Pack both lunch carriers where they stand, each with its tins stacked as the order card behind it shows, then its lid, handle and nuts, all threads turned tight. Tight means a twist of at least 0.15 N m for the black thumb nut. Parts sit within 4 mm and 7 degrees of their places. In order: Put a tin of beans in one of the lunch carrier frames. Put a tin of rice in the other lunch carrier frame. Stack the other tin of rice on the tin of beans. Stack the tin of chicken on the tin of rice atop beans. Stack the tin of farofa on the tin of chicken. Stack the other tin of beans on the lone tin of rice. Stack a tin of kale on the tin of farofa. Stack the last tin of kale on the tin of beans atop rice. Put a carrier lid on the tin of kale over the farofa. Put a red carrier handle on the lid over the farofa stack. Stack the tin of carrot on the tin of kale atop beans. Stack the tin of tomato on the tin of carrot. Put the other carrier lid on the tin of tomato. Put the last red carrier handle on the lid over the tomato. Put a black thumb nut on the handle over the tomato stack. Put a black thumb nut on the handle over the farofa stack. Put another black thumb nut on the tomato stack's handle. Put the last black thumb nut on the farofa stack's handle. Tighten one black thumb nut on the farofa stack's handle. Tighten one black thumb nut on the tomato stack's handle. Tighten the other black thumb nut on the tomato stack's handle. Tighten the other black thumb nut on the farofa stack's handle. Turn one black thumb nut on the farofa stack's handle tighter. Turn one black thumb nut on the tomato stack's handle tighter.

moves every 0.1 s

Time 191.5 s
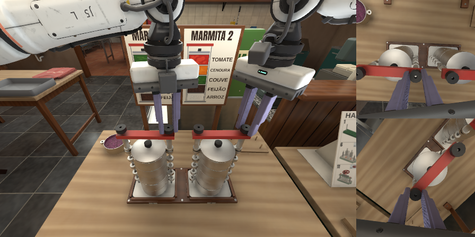C537 R546562319500600500455500589026e601489268 L494562319500600501600500509026e425508293 E500537

R500503501500555500511 L501503499499556500511
R500503501500534500500 L500503499499535500500
hold
hold
R500503500500495500500 L501501501500496500500
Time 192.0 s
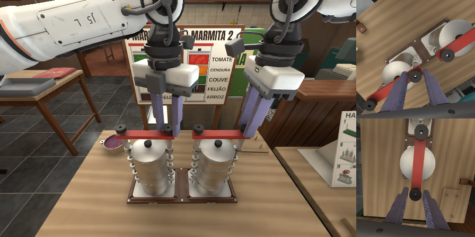C537 R546562319500600500505500600037e599487267 L494562319500600500590500457037e425512294 E500537

R500500500501475500500 L500499501500475500500
R500498500501453500500 L500498500500453500500e500489496
R500499500500443500500 L500499500500443500500
R500500500500441500500 L500500500500441500500
R500500500500441500500e506512506 L500500500500441500500e500487494
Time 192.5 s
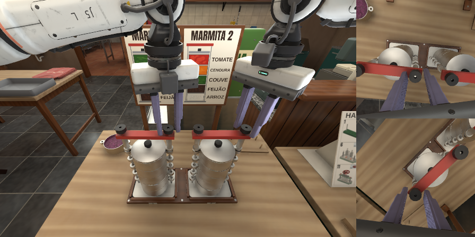C537 R546562319500600500431500573037e603493270 L494562319500600500593500536037e425507293 E500537

R500500500500441500500 L500500500500441500500
R500500500500441500500 L500499499500441500500
R500500500500441500500 L500500500500441500500
R500500500500441500500e503510505 L500501500500440500500e502487493
R500500500500441500500 L501500500500440500500
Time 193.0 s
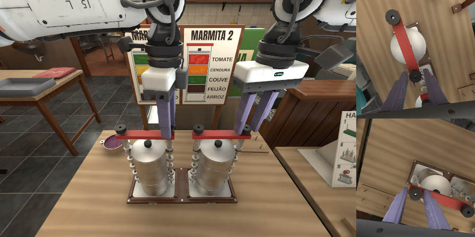C537 R546562319500600500405500470037e606499274 L494562319500600500508500600037e425500289 E500537

R500500500500441500500 L500499500500441500500
R500501500500441500500e503509505 L500500500500441500500e502486492
R500501500500441500500 L500500500500441500500
R500500500500441500500 L500500500500441500500
R500500500500441500500e502509504 L500500500500441500500e505485490
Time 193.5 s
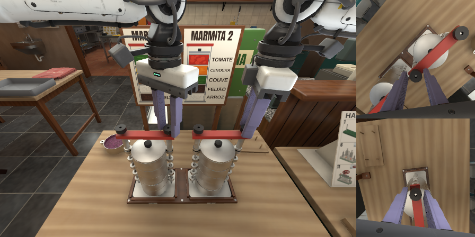C537 R546562319500600500485500401037e607505277 L494562319500600500414500551037e427493285 E500537

R500500500500441500500 L500500500500441500500
R500500500500441500500 L500500500501441500500
R500501500500441500500e500508504 L500500500500441500500
R500500500500441500500 L500500500500441500500
R500500500500441500500 L500500500500442500500e512484486
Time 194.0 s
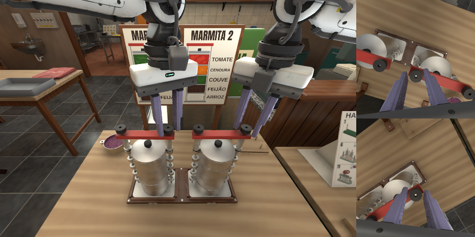C537 R546562319500600500582500443037e608510279 L494562319500600500417500445037e431485279 E500537

R500500500500441500500 L500500500500442500500
R500500500500441500500e500506503 L500500500500441500500
R500500500500441499500 L500500500500441501500
R500500500501445500483 L500500499500445500484
R500501500500465500500 L500500500500466500500
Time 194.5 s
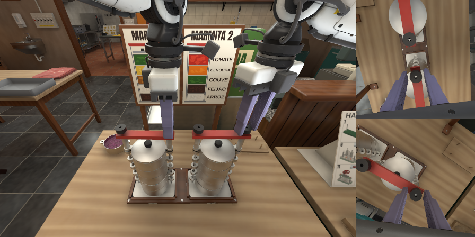C537 R546562319500600500588500547037e608515281 L494562319500600500510500401037e438477271 E500537

L499500500499488500500
R499500500500498500500
L500500500500500500500
L500500500500500500492
R500500501500500500493
hold
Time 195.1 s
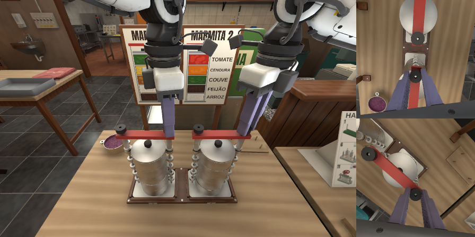C537 R546562319500600500582500557025e608515281 L494562319500600500521500402025e439477271 E500537

hold
R500500500500525500500 L500500500500525500500
R500500500500550500500e501490495 L500500500500550500500
R500500501500559500500 L500500500500559500500
R500500501500559500500 L500500500500559500500
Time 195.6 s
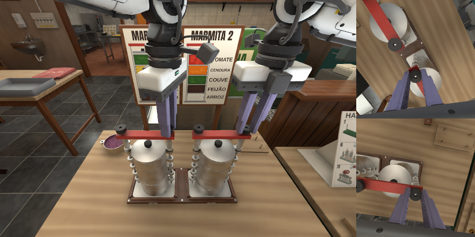C537 R546562319500600500600500490025e608512280 L494562319500600500453500412025e435481275 E500537

R500500501500559500500 L500500501500559500500
R500500500500560500500e500491495 L500500501500559499500e490513511
R500500500500560500500 L500500501500559499500
R500500500500559500500 L500500501500559500500
R500500501500559500500e499490495 L500500501500559500500
